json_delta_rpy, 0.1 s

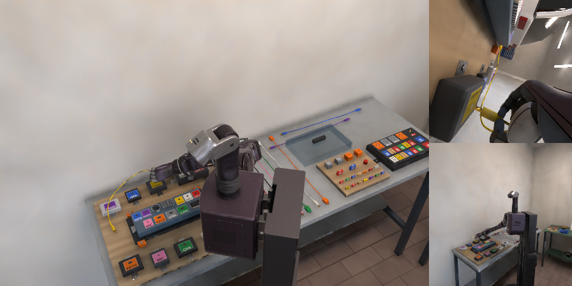R 490 -394 86, 87 -29 -40, 36 93 10, 0, tips 14 31 90, 16 44 91, 5 38 53, -8 35 47, -18 36 43. Base. Camera -130 707 1311, 21 -72 -65, -97 -24 -6

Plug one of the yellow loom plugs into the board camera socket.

{"arm": {"position": {"x": -0.2, "y": 0.6, "z": -2.3}}}
